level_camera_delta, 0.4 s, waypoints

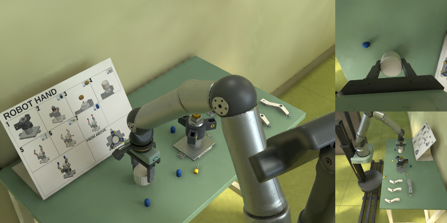R -73 1024 886, 0 100 0, -72 0 69, 57. Base. Camera 1073, 0 65 76, 100 0 0

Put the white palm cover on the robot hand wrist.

R588410587500470500490 B500500500
